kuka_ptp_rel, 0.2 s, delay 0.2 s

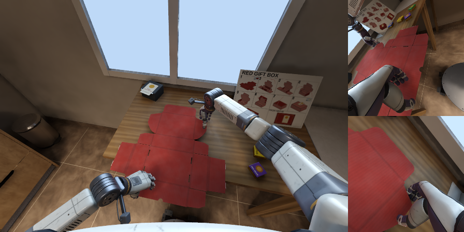R joints 54 19 -62 52 49 -70 29, 638 -171 31, -42 0 -91, 91 0 -42, 51, tips 15 14 125, 21 80 126, 4 80 125, -12 81 122, -27 82 109. L joints -15 42 -35 128 27 -57 -8, 277 131 24, -5 7 -100, -57 82 8, 51, tips 15 -14 124, 21 -79 126, 4 -80 125, -12 -80 122, -27 -82 109. Torso joints 842. Base. Head 0 50. Camera 127 0 709, 64 0 -77, 0 -100 0

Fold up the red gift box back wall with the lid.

R: PTP_REL {A1 0.03, A2 -0.08, A3 -0.02, A4 -0.06, A5 -0.04, A6 -0.02, A7 0.03}
R: GRIP(51.0)
L: PTP_REL {A1 0.51, A2 -2.70, A3 1.57, A4 -2.11, A5 3.12, A6 1.94, A7 2.77}
L: GRIP(50.8)
